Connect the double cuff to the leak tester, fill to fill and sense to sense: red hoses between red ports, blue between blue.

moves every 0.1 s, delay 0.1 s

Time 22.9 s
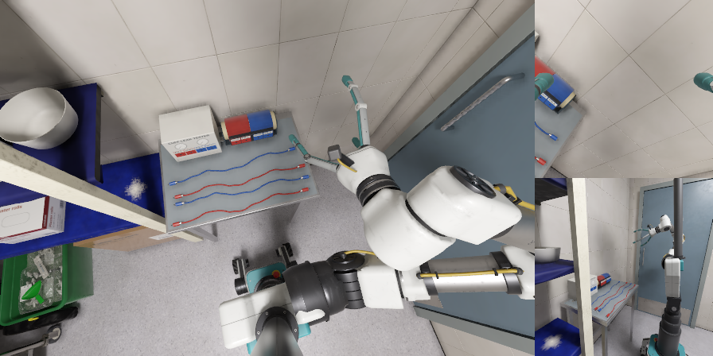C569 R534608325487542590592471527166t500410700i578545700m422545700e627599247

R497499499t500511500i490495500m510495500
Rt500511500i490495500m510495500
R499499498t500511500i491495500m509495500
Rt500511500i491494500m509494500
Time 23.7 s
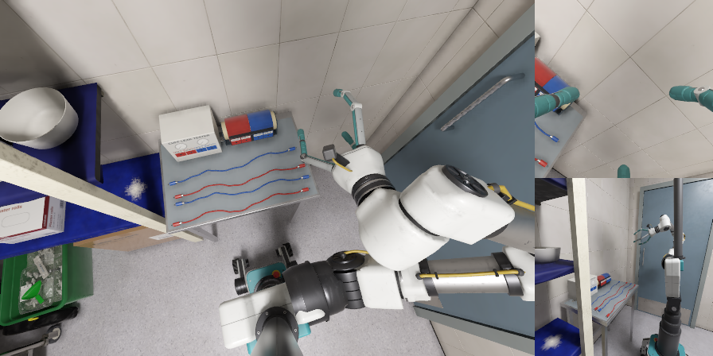C569 R533608325487542590592471527106t500442700i552530700m448530700e627598247

Rt500511500i490494500m510494500
Rt500512500i490494500m510494500
R499498498t500512500i490494500m510494500
Rt500512500i490494500m510494500
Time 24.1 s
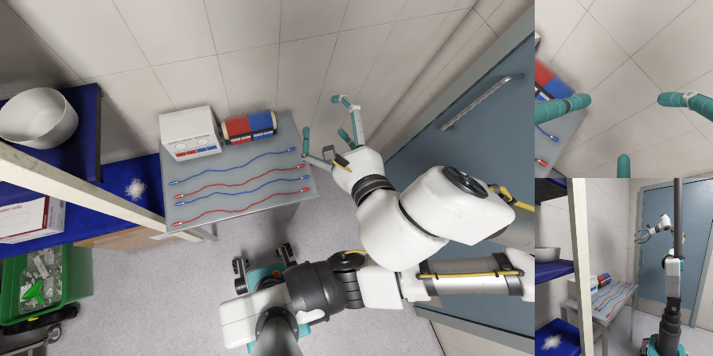C569 R532608324487542590592471527081t500454700i541524700m459524700e626597247

Rt500512500i489494500m511494500
Rt500513500i489494500m511494500
Rt500513500i489494500m511494500
Rt500513500i489494500m511494500
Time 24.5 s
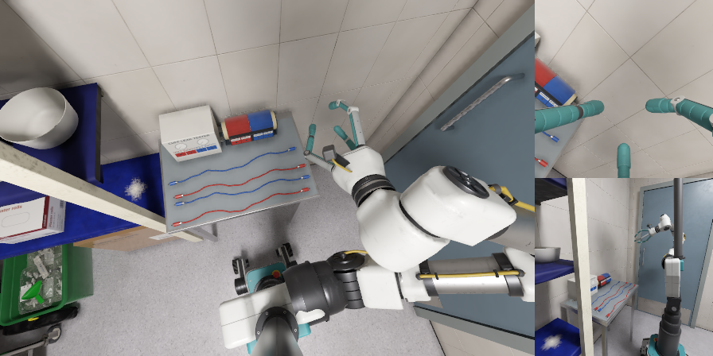C569 R532607324487542590592471527050t500470700i528516700m472516700e626597246

Rt500506500i489494500m511494500
Rt500506500i495497500m505497500
Ri495497500m505497500 B498495505
Rt500507498i494496498m506496498 B494484517
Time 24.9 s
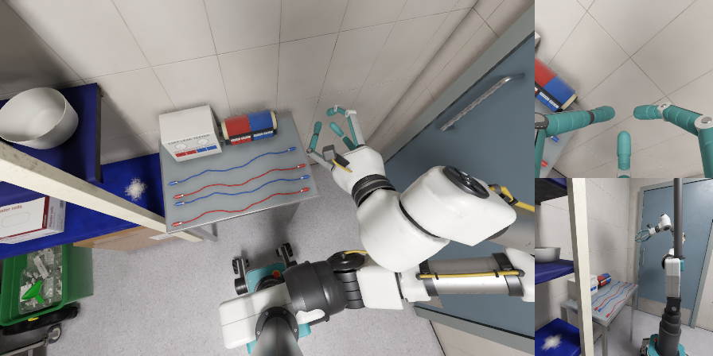C569 R532607324487542590592471527023t500482700i515509700m485509700e626597246

Rt500514495i483490493m517490493 B490468532
Rt500499500i499500500m501500500 B487456544
Rt500495502i504503502m496503502 B485449550
B485451549
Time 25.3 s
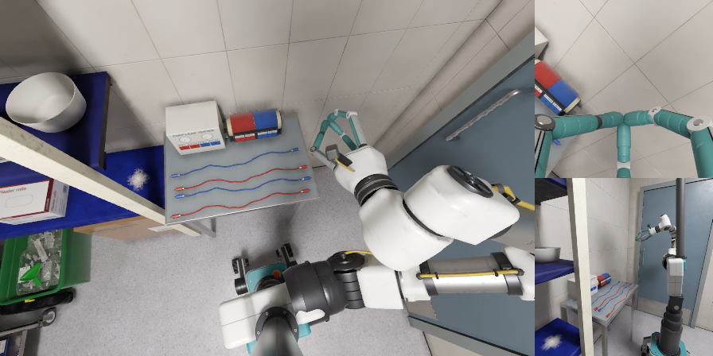C569 R535607325487542590592471527001t500492697i506503696m494503696e632599248

B487460542
Ri501500500m499500500 B491475528
B496491512
hold
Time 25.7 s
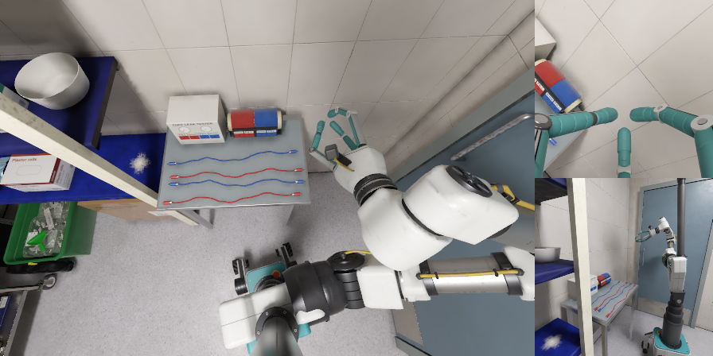C569 R532608324486542590592472527016t500485700i512508699m488508699e623598246

hold
hold
hold
hold
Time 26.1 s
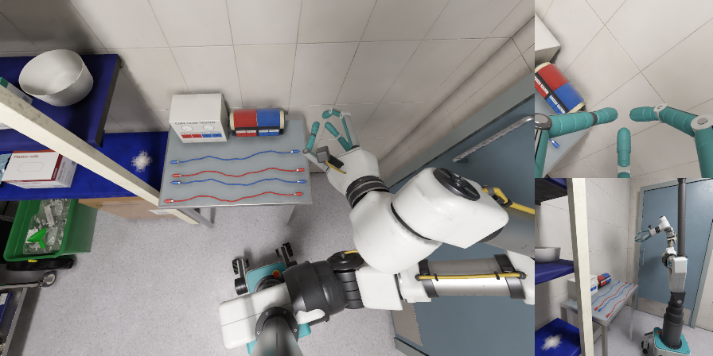C569 R531607324487542590592471527016t500485700i512507699m488507699e626596246

hold
hold
hold
hold
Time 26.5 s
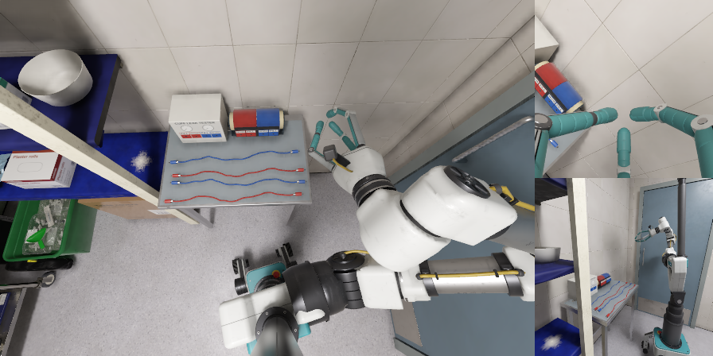C569 R532607324487542590592472527016t500485700i512507699m488507699e626597246

hold
hold
hold
hold
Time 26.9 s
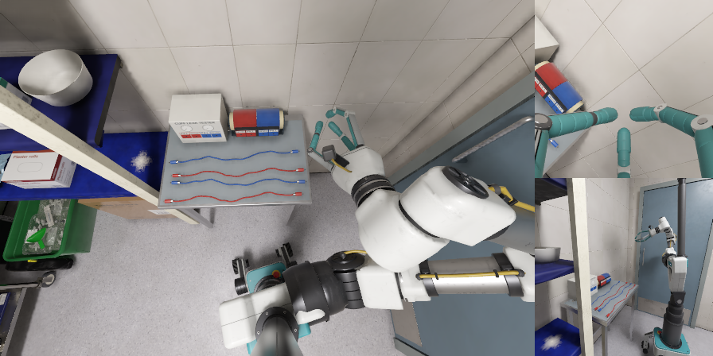C569 R532607324487542590592471527016t500485700i512507699m488507699e626597246

R501499500
R504500503500500501500
R507501507500500502500e510516504
R511503512499500503500e513521505
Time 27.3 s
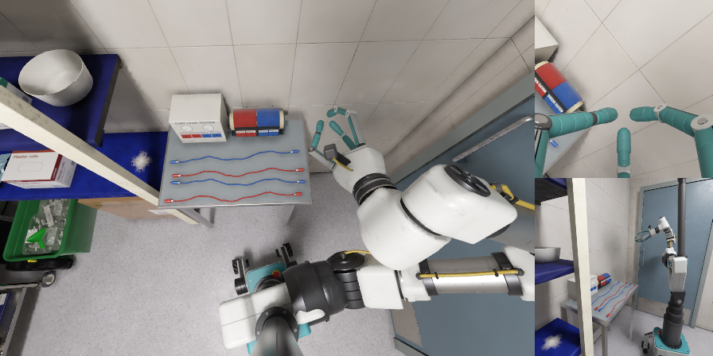C569 R533608325487542590592472527016t500485700i512507699m488507699e627598247

R514504516499500504500e515525506
R517507520498500505500e517530509
R519510523498500505500e518535511
R520514526498499506500e518541514
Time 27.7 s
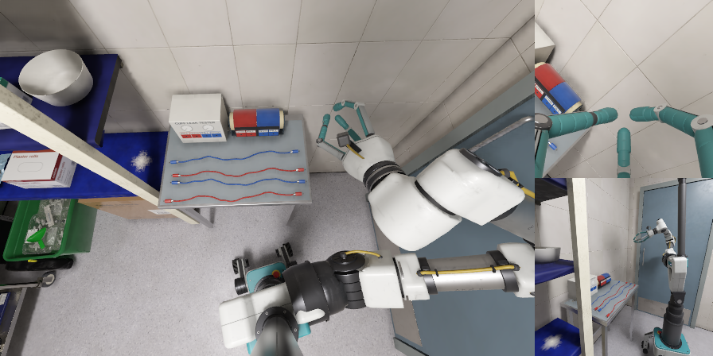C569 R538610331484543589593477527016t500485700i512507699m488507699e631604248

R519518529498498506500e518545517
R517523532497497506500e517549521
R512529534496496506500e515551525
R506534536496495505500e512553530
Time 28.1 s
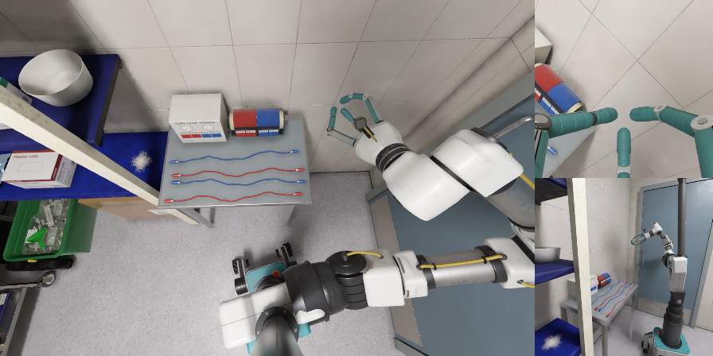C569 R545617342479545587594485531016t500485700i513507699m488507699e636617253

R499539537496493505500e508555533
R490543536496492504500e505557538
R479546535497490503500e499557544
R468549533497488502500e494556547
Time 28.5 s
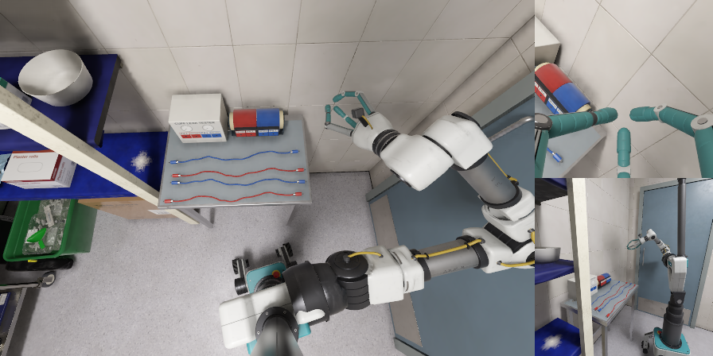C569 R544631354469548582592492539016t500485700i513507699m488507699e639633262

R456550529498485501500e488555551
R445550524498484499500e482547552
R434548519499482498500e477538551
R427548512500481496500e475527546
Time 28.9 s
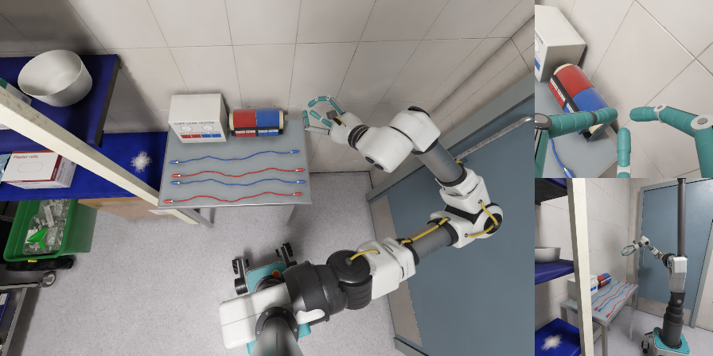C569 R526651364453550573582494557016t500485700i513507699m488507699e633656284

R424548503501479495500e473523542
R421547496503479494500e471519541
R420545489504478493500e468514540
R421542482505478492500e467510539
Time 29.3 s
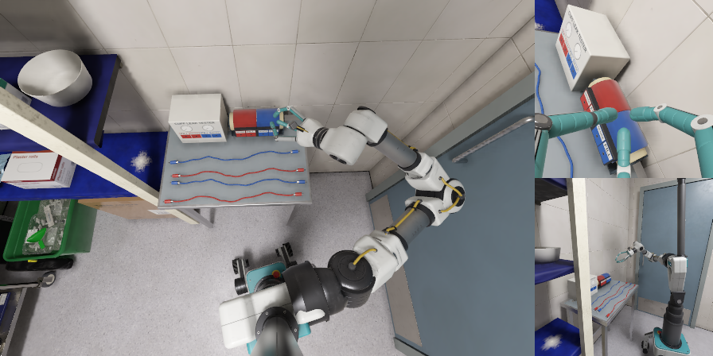C569 R502666365441552562568489573016t500485700i513507699m488507699e625662297

R425539477506478491500e465506537
R431538473506479491500e465503534
R437535471507480491500e467500530
R444533470507481491500e467497527
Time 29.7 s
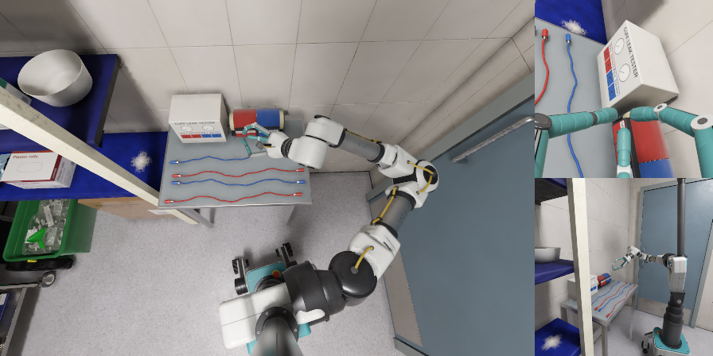C569 R474682355432555548543476587016t500485700i513507699m488507699e609665314

R451530471507483492500e469495523
R458528472506485492500e472495520
R466525475506486493500e476494516
R473521478505488494500e480494512
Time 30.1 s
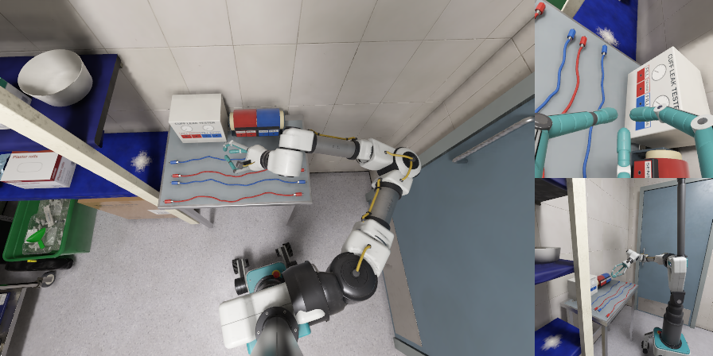C569 R460691347429558541525467591016t500485700i513507699m488507699e600663321

R479516482505491495500e485495509
R485512486504493496500e489496506
R490507490e494498504
R495504494
